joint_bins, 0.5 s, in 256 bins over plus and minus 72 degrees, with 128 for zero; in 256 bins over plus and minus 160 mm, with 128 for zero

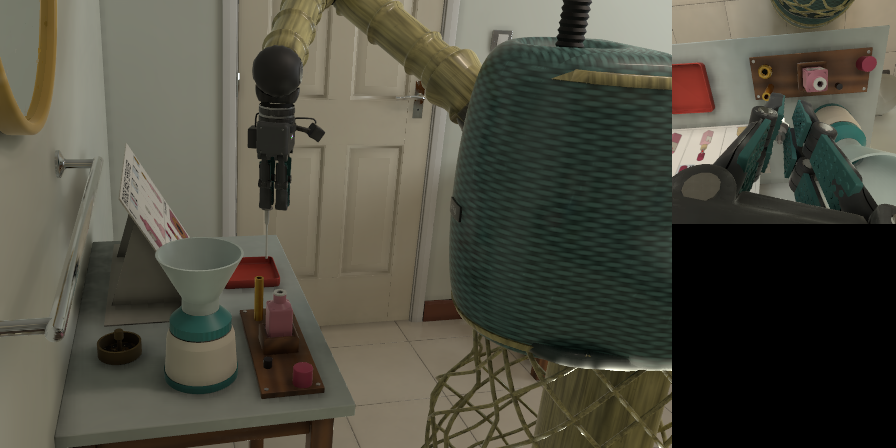R joints 130 44 58 134 -70 -70 -89, 506 -121 283, 0 -1 -100, 21 98 -1, 12. Torso joints 660. Camera 527 1056 678, -11 -93 -35, -99 9 6

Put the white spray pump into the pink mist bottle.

123 114 132 130 125 135 131 0 128
